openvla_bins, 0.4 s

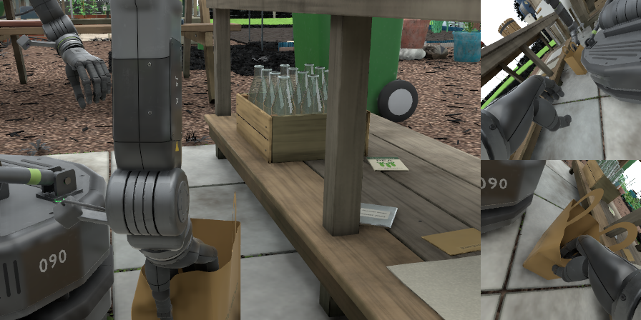R -88 199 701, 0 96 28, 18 -28 94, 13, tips 20 38 124, 22 65 126, 3 68 127, -13 66 123, -28 59 109. L -361 -141 1267, 21 98 1, -58 12 80, 44, tips 15 -17 124, 21 -76 125, 4 -76 125, -12 -77 122, -28 -78 109. Camera 550, -1 -96 -28

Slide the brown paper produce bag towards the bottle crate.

128 128 128 128 128 128 21 128 128 128 127 124 127 128 123 127 129 123 127 128 128 128 128 128 128 128 128 128 118 128 128 128 128 128 128 128 128 128 128 128 128 128 128 128
